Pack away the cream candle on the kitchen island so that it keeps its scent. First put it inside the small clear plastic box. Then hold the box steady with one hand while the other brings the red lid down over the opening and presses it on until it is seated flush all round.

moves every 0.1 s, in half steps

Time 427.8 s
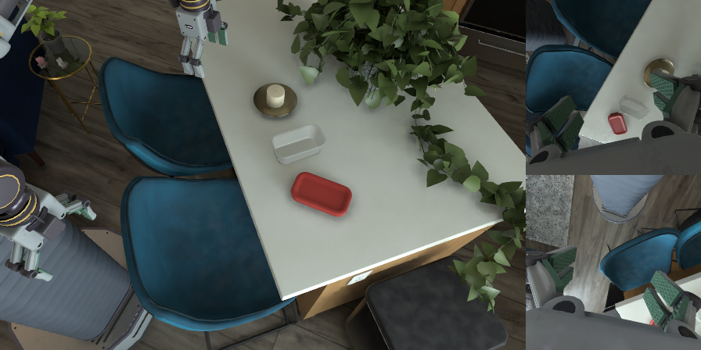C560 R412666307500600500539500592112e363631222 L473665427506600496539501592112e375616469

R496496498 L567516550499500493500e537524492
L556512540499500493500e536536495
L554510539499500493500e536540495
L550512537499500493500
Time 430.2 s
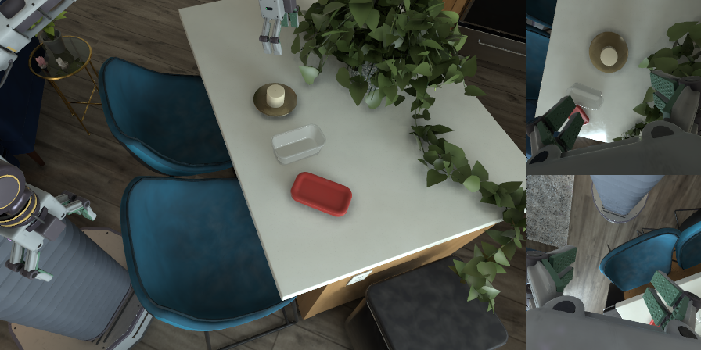C560 R412666307499600500539500592112e363631222 L517679460519598492539500592112e405616448

hold
L493494498
hold
hold
R496504498 L496502498
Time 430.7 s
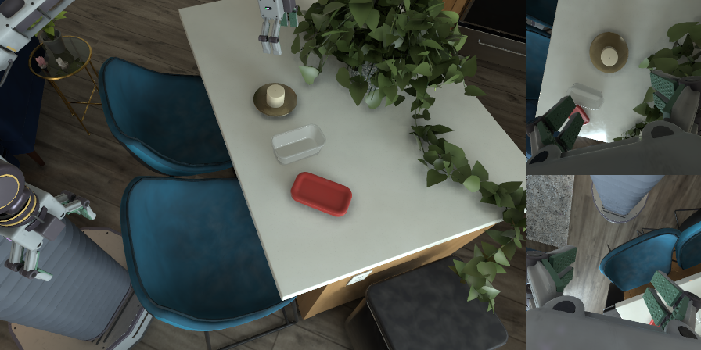C560 R412666307500600500539500592112e363631222 L517678460519598492539500592112e405616449

R496514498e502518503 L496512498e509520493
R497526500e504532505 L493524498e508534494
R497540500e504542505 L492538499e508546494
R497546500e502546503 L494546499e509550493
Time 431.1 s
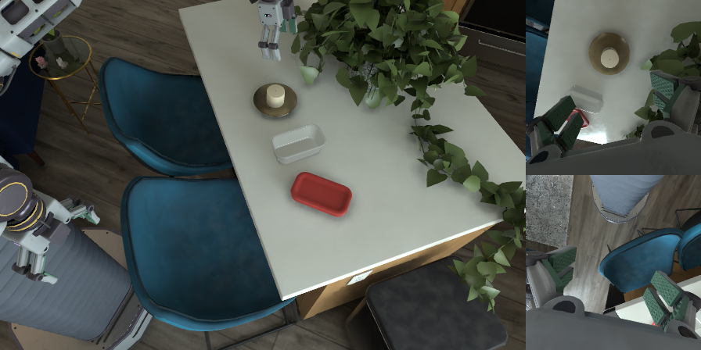C560 R412673307499600500539500592112e363637222 L517685460519598492540500592112e405622449

R498544497e502546503 L496542498e509548493
R498542497e502544503 L496540498e509546493
R496536498e502540503 L494534499e509542493
R496532498e504536505 L494530499e508540491
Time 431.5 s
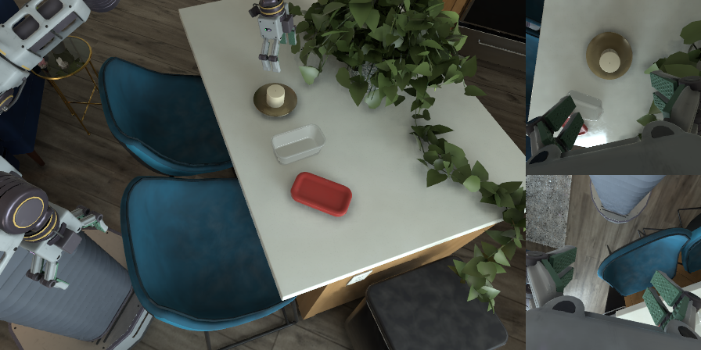C560 R412683307499600500539500592112e363647222 L517695460519598492540500592112e405631449

R497532500e504538505 L493532498e508540491
R497538500e504542505 L493536498e508544491
R497538500e504544505 L496536498e509548493
R496538498e502542503 L496534498e509546493
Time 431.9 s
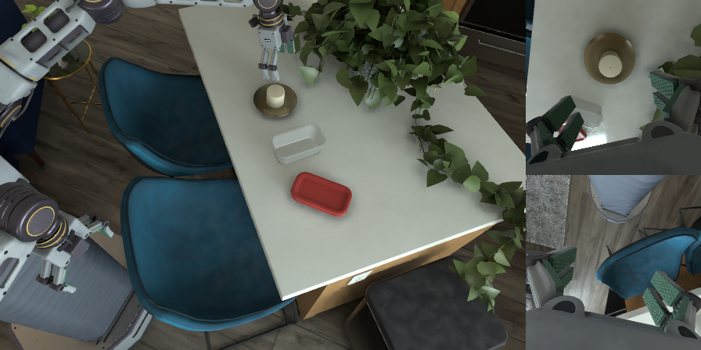C560 R412691307500600500539500592112e363655222 L517703460519598492540500592112e405640449

R496536498e502540503 L494534499e508542491
R496538498e502544503 L494538499e508544491
R497536500e504544505 L496536498e509546493
R497536500e504540505 L496532498e508542494
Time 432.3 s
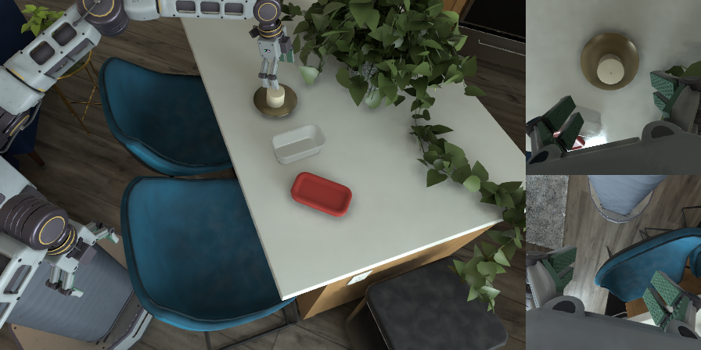C560 R412700307500600500539500592112e363664222 L517712460519598492539500592112e405649449

R497532500e502536503 L494530499e507538492
R496528498e502534503 L493526498e508538491
R496520498e502530506 L493518498e508536491
L496506498
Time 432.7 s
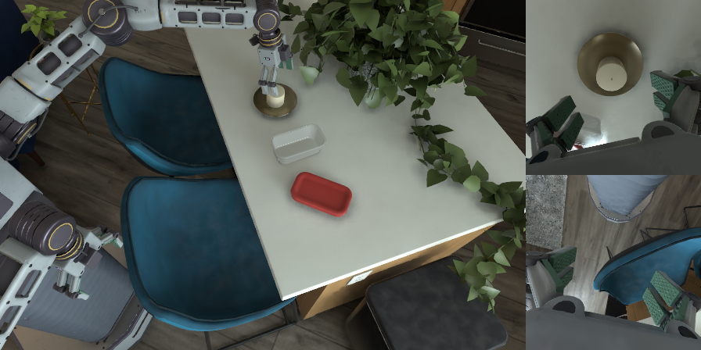C560 R412707307500600500539500592112e363672222 L517719460519598492539500592112e405656449

R497498500
hold
hold
hold
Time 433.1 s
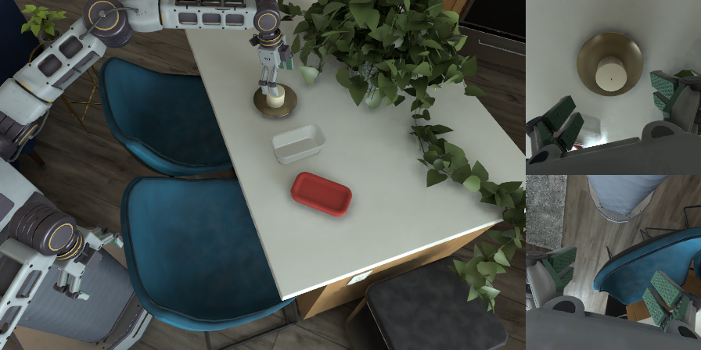C560 R412707307500600500539500592112e363672222 L517719460519598492539500592112e405657448

hold
L494496499
L493494501
L492494503
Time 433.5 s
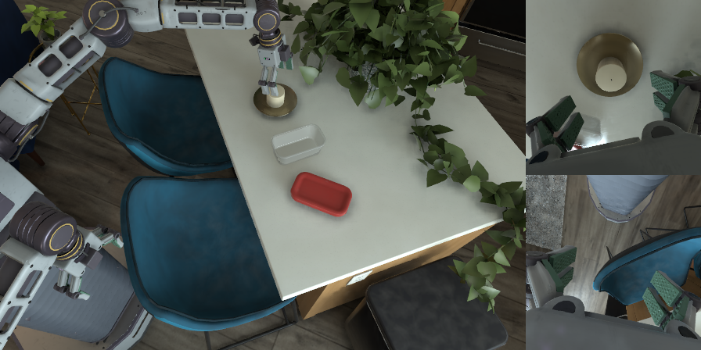C560 R412707307500600500539500592112e363672222 L517719460519598492539500592112e405657449

L492492506
L492490509500498497500
L489488511
L487488515
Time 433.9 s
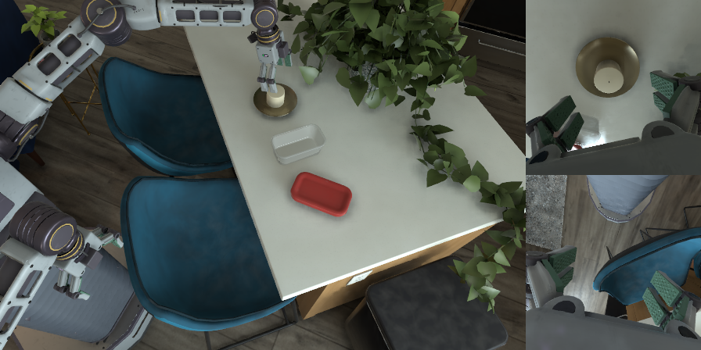C560 R412707307500600500539500592112e363672222 L516717462520598492539500592112e404656450

L486488518500498500500
L486488518500496497500
L485486519500496497500
L483484521
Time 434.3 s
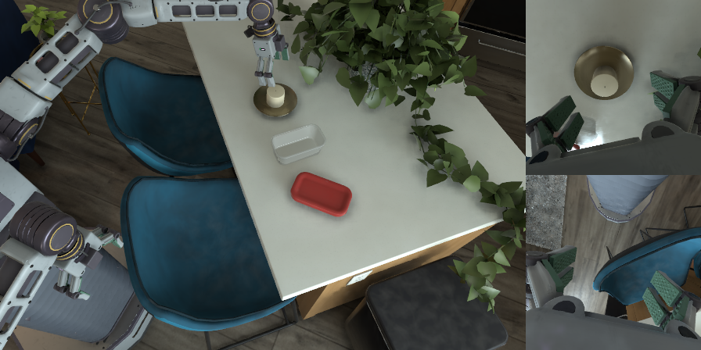C560 R412707307500600500539500592112e363672222 L514715467522597492537499593112e401657453

L483484524500496497500
L481486525
L480488526499496498500
L478488527499496498500
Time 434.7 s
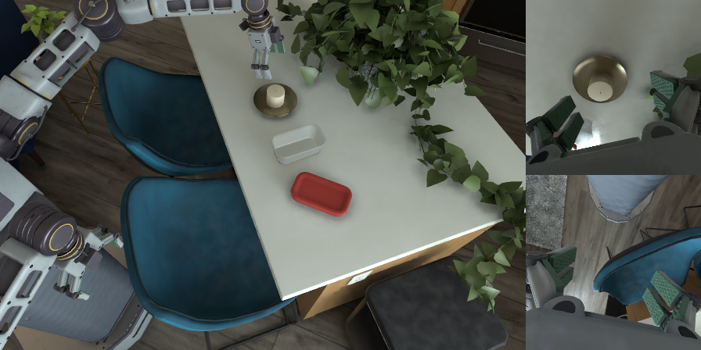C560 R412707307500600500539500592112e363672222 L511713473524597492534499594112e398657456

L480488526498496497500
L477490526498496497500e486502511
L478492524499496498500
L477492523499496498500
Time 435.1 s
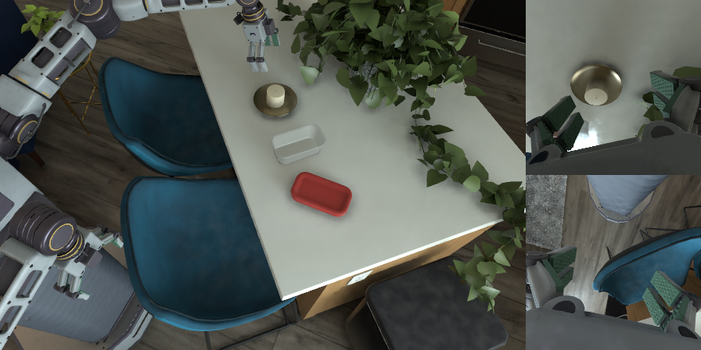C560 R412707307500600500539500592112e363672222 L507712479526596492531500595112e394658460

L476496521499496498500
L478498520498498497500
L479500519498498497500
L479502516498498497500
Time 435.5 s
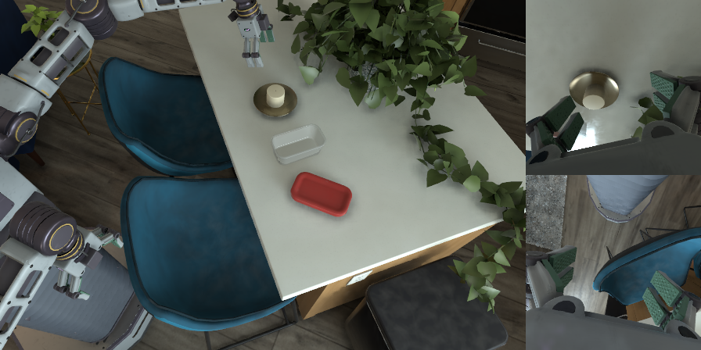C560 R412707307500600500539500592112e363672222 L503713483528596490530501596112e389662464

L481502512496498498500
L482504509
L482506506499498498500
L484506502496498498500
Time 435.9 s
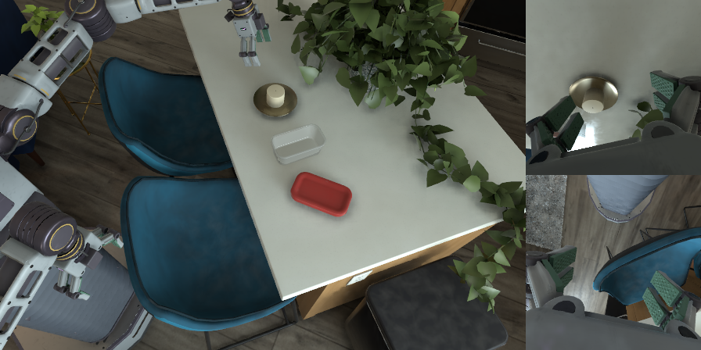C560 R412707307500600500539500592112e363672222 L501714485529595488528503596112e386666467

L487508500496500498500
L489510496496500498500
L491508492496500498500e495530506
L491506489498502497500
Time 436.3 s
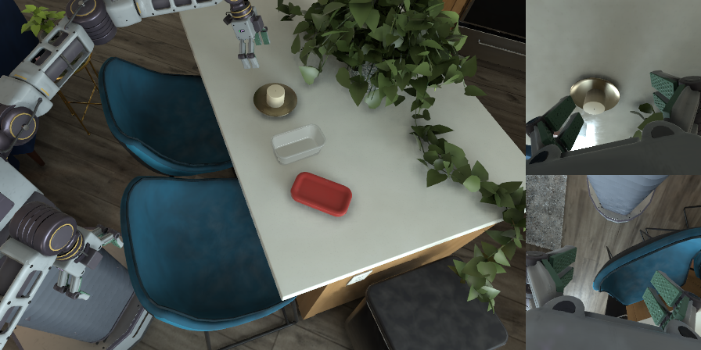C560 R412707307500600500539500592112e363672222 L500717484531594485529506596112e384670469

L493508485498502497500
L496506482495502496500e502526503
L498506481495504496500e504534502
L498506478498504497500e504532502
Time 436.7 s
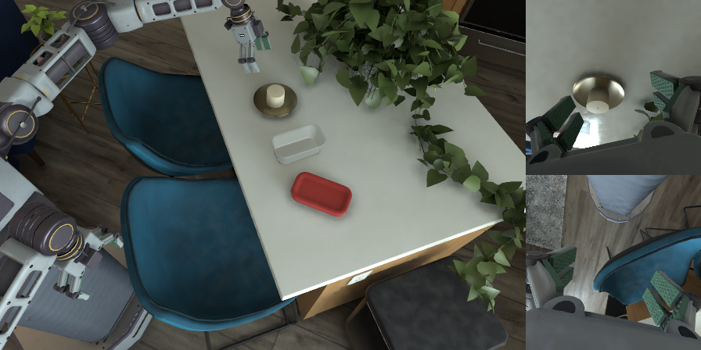C560 R412707307500600500539500592112e363672222 L501719481533593482531508595112e384675470

L500504474498504497500e503528500
L502502473498504497500e509530498
L503500472498504497500e509530498
L503498472498504497500e509530498
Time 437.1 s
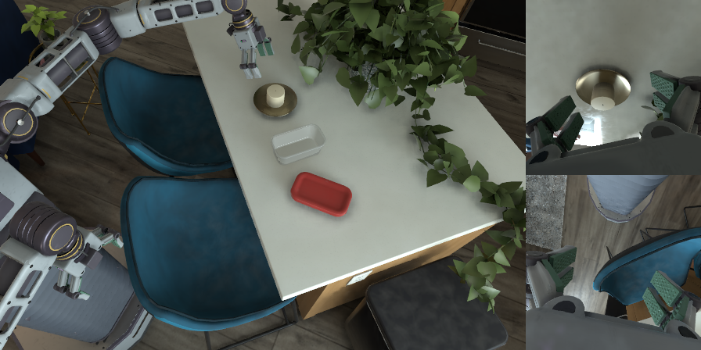C560 R412707307500600500539500592112e363672222 L504720476534592479534509594112e385680470

L505496471499504496500
L505496471499504496500
L505494471498504497500
L506492472498504497500e512528493
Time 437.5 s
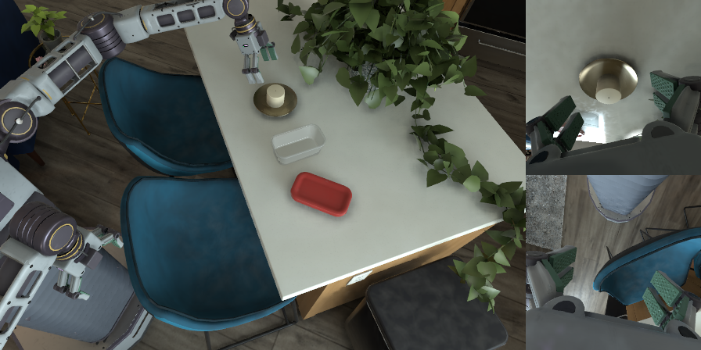C560 R412707307500600500539500592112e363672222 L506720470535591477537509592112e386684469

L506492472499504496500e511520494
L506490472499504496500e513518495
L505492474499504496500e512522493
L504488476499504496500e512518493
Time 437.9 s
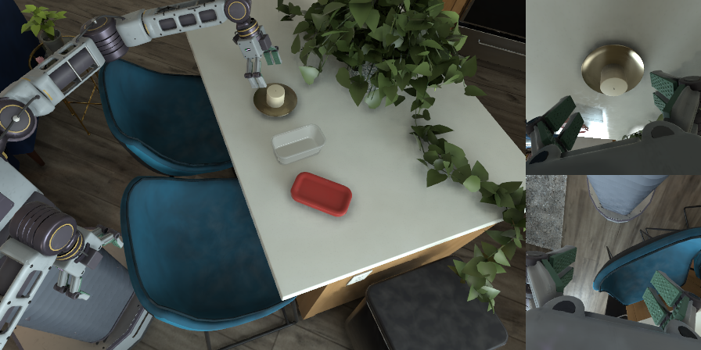C560 R412707307500600500539500592112e363672222 L509718464537589475540509591112e388686468

L504490479500504497500e514516492
L504490479e514512492
L502490480500502497500
L503490485499502496500
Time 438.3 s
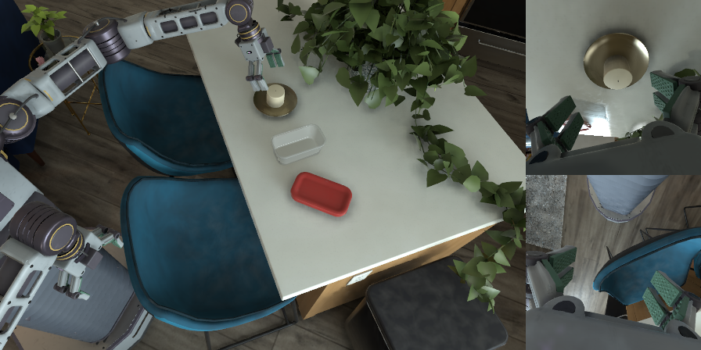C560 R412707307500600500539500592112e363672222 L510717460538589474542508590112e389687467

L501492489
L500494490499502498500
L498492491
hold
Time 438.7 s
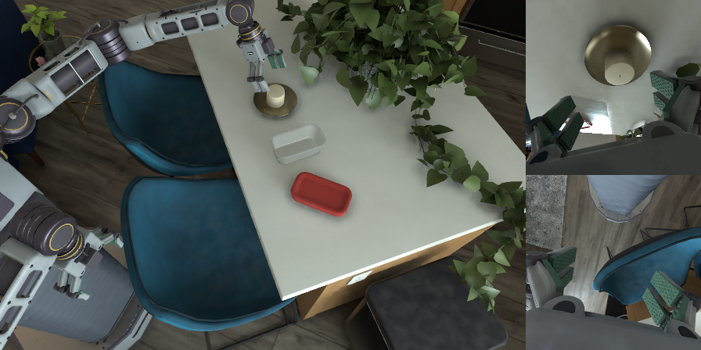C560 R412707307500600500539500592112e363672222 L511716458539588473543508590112e390688467

hold
L496496498
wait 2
L501510502508502507500
L505524504513504513500
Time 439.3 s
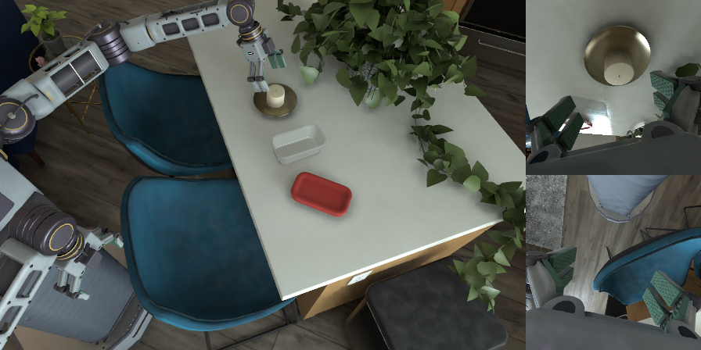C560 R412707307500600500539500592112e363672222 L512716458538589474543508590112e392690465

L510532503515504516500
L510532503517504515500
L508532501518504516500
L507530502518504516500
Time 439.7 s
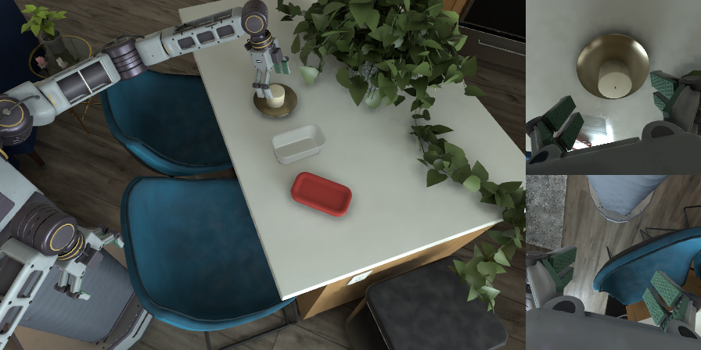C560 R412707307500600500539500592112e363672222 L515725459525595484546502589112e403695457

L506532501513504513500
L503536500508502507500
L498536501
L497528502503500500500
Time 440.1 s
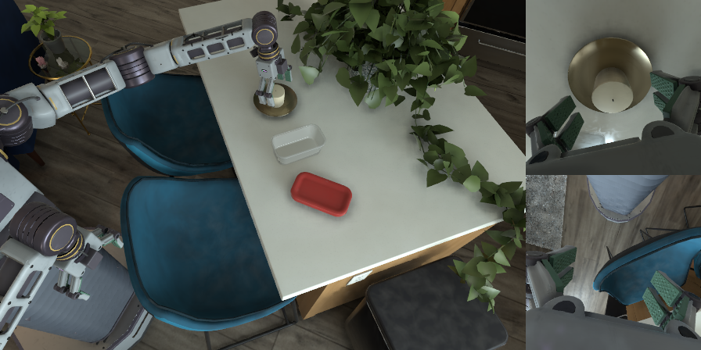C560 R412707307500600500539500592112e363672222 L516733460519598490548500588112e407697452

L496514501
hold
hold
L496494498500500500460
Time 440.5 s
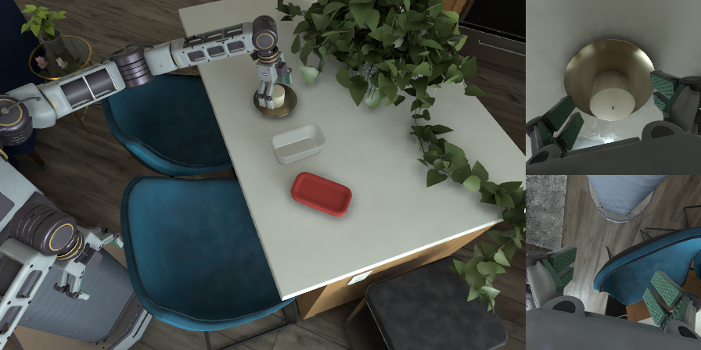C560 R412707307500600500539500592112e363672222 L516736460518598490548500588112e407698452

L496496498500500500460
L496496498500500500460
hold
hold
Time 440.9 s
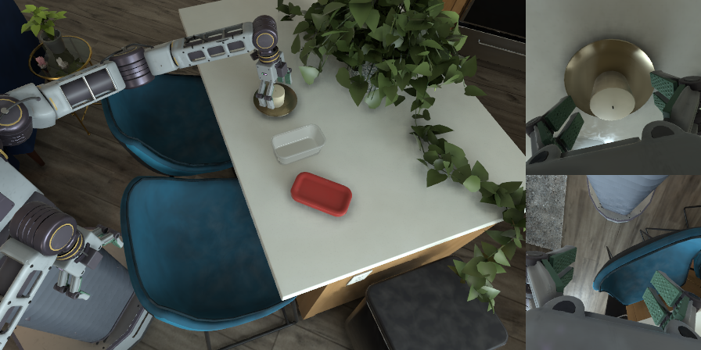C560 R412707307500600500539500592112e363672222 L516736460518598490548500588112e407698452

hold
L496496498500500500460
L496496498500500500460
L496496498499500498469
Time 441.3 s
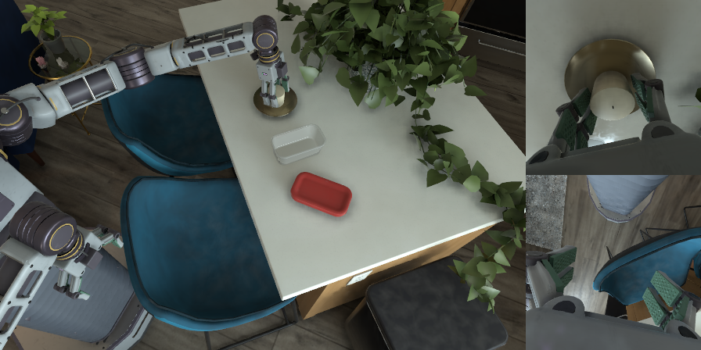C560 R412707307500600500539500592112e363672222 L516736460518598490548500588059e407698452

hold
hold
hold
L499476493500506500500
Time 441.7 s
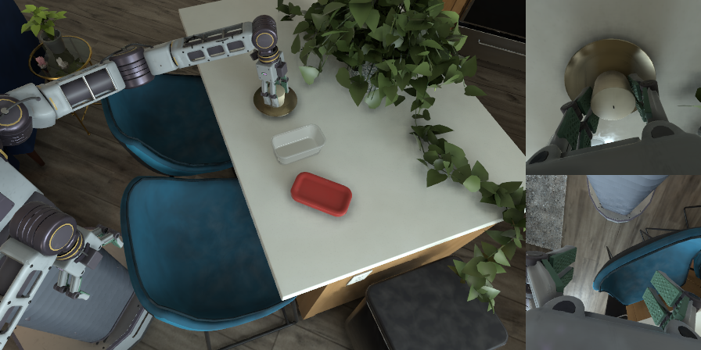C560 R412707307500600500539500592112e363672222 L516736460518598490548500588058e407698452

L501454484502512499500
L503432472502520499500
L506424462502526499500
L513432445502530499500
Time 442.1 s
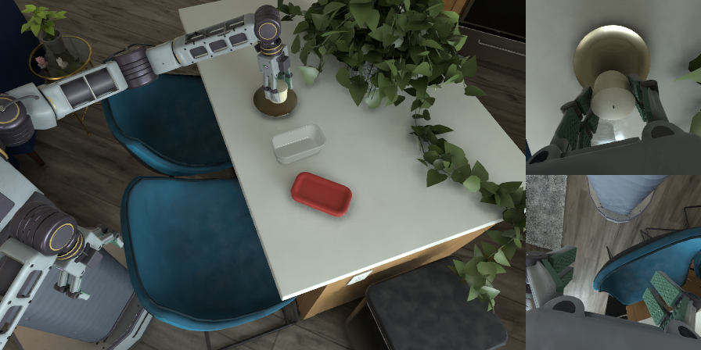C560 R412707307500600500539500592112e363672222 L518723454517598488560499580058e411694448

L518448425502534499500
L527470408502534499500
L530488398502534499500
L530496393500534497500
